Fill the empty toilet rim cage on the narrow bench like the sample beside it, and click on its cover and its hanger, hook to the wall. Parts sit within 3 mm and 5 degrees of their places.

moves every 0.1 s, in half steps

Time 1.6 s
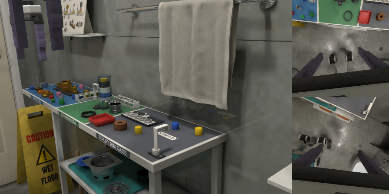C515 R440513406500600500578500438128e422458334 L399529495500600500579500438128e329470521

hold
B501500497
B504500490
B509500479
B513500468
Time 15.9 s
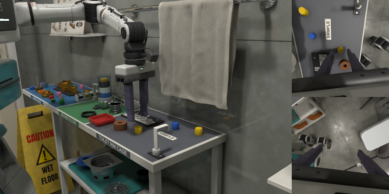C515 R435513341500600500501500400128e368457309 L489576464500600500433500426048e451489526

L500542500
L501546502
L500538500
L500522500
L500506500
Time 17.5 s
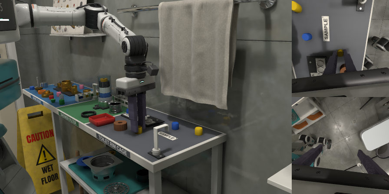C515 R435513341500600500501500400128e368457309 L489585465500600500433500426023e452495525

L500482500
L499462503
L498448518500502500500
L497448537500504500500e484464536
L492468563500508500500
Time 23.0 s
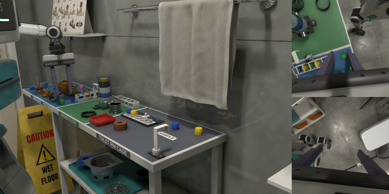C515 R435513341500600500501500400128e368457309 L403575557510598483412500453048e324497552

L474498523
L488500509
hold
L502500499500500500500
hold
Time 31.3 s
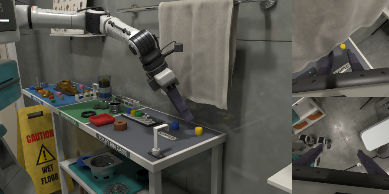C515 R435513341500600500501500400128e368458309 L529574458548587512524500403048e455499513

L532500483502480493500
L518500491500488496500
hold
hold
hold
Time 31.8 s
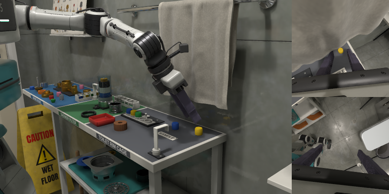C515 R435513341500600500501500400128e368458309 L533574456550585516531500405048e456500505

L508512503
L517526504e498508490
L519534505
L521536505
L517532506
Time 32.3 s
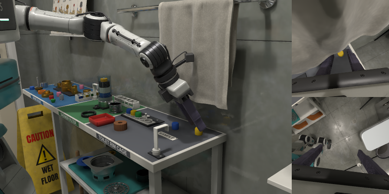C515 R435513341500600500502500400128e368457308 L537582458549585516531500405048e456504502

L513522506
L507512502
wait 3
L501500502500500500472
hold
hold
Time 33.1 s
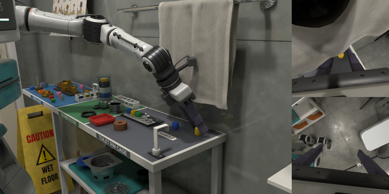C515 R435513341500600500501500400128e368457308 L538584458550585516531500405048e456506500

hold
hold
hold
hold
hold
L495490498500500500496
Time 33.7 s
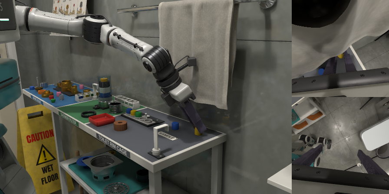C515 R435513341500600500501500400128e368457308 L538584458550585516531500405023e456506500

L485472495
L471454496500502500500
L457444499500506500500e504460544
L451454512501516502500
L450478532501526502500
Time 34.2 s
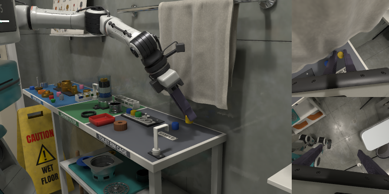C515 R435513340500600500501500400128e368458309 L530573458551585513525500403022e456498511

L451496545501532502500
L448502550501534502500
L448502550501534502500
L450502547500534500500e455486590
L450502547500534500500
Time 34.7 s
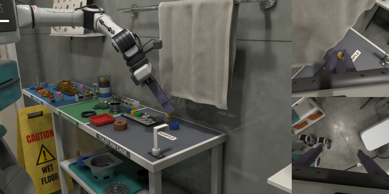C515 R435513341500600500501500400128e368458309 L515572471553585496493500400022e446495538

L450502547501534502500
L450502547501534502500
L450502547501534502500
L450504547500532500500
L452506547498530501500
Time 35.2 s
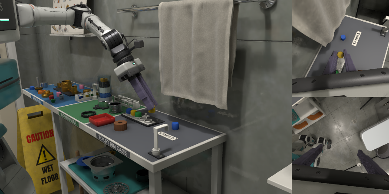C515 R435513341500600500502500400128e368457308 L501573484549585480461500408022e429493558

L459508539501526502500
L472506528501520502500
L484506515500512500500
L494504507
hold
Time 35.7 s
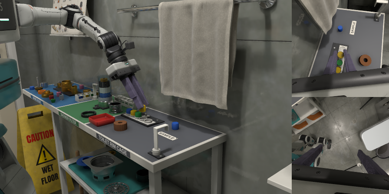C515 R435513341500600500501500400128e368457308 L494574491545585472447500415022e419493564

hold
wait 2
L502514499
L502530499
L499532498
L500524500
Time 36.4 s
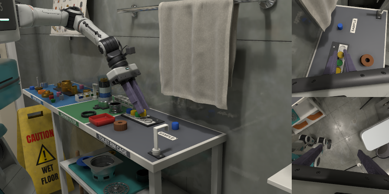C515 R435513341500600500501500400128e368457308 L494579490545585472447500415022e420495564

L500518500e509498495
L500516500e509496495
L500510500e502502499
Le500502500
hold
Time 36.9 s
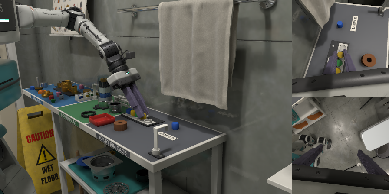C515 R435513341500600500501500400128e368458309 L494582490545585472447500415022e421495563

hold
L500502500501500502511
hold
hold
hold
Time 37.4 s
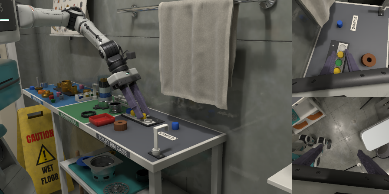C515 R435513341500600500501500400128e368458309 L494583491544585473447500415033e421495563

L502494499
L501474497
L504456494500498500514
L515456488500490500500
L523468481500478500500
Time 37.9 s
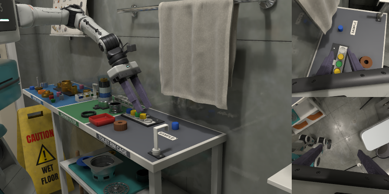C515 R435513341500600500501500400128e368458309 L496575489545585474450500413047e422493563

L527482475500470500500
L527494475500466500500
L528500472502462499500
L531502469502462499500
L533504468499464498500
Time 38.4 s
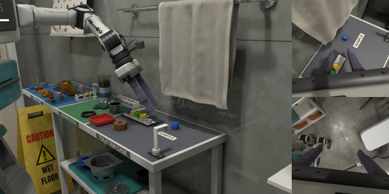C515 R435513341500600500501500400128e368458309 L504573481551586491481500402047e435494551

L531502469499462498500
L529502470500462500500e548508434
L531502469500464500500e544504431
L529504470500464500500e540504431
L526502473500466500500
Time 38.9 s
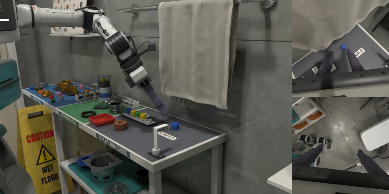C515 R435513341500600500501500400128e368458309 L512574473551585509517500401047e448497533

L520498479500474500500
L513498484499484498500
L505502492499492498500
hold
hold
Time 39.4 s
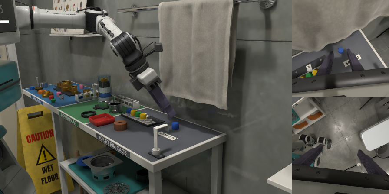C515 R435513341500600500501500400128e368458309 L515574470550585516531500405047e452498525

hold
L508512503
L517526504
L521534505
L521536505
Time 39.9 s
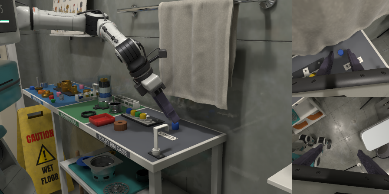C515 R435513341500600500501500400128e368458309 L519580471550585516531500405047e452501524

L519532505
L515522505
L507512502
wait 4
L500500500500500500472
hold
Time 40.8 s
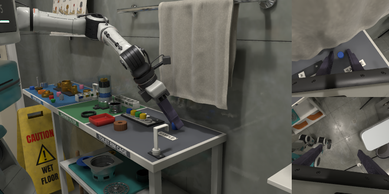C515 R435513341500600500501500400128e368458309 L521584471550585516531500405047e452504523

hold
hold
hold
hold
L498496501
L490482497500500500496
